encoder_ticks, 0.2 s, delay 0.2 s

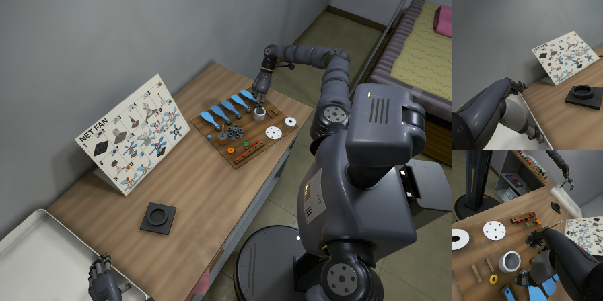R joints 85 103 -111 71 135 -82 -119, 247 -627 125, 0 0 -100, 26 96 0, 73, tips 15 3 124, 24 90 126, 6 91 125, -10 40 66, -21 39 60. L joints 48 41 -46 64 120 -47 -56, 669 213 151, 16 -54 -82, -67 55 -50, 96, tips 15 12 123, 21 -106 124, 4 -106 125, -13 -107 122, -28 -104 102. Torso joints 721. Base. Camera 358 361 1088, 2 -57 -82, -99 -11 5
3021,3225,788,2853,3579,1109,691,73,15,3,124,24,90,126,6,91,125,-10,40,66,-21,39,60,2594,2515,1526,2775,3416,1519,1414,96,15,12,123,21,-106,124,4,-106,125,-13,-107,122,-28,-104,102,721,0,0,2048

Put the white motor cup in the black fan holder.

2991,3133,707,2774,3604,1087,496,73,15,3,124,23,91,126,6,91,125,-10,39,66,-21,39,60,2594,2515,1526,2774,3416,1518,1414,96,15,12,123,21,-106,124,4,-106,125,-13,-107,122,-28,-104,102,721,0,0,2048
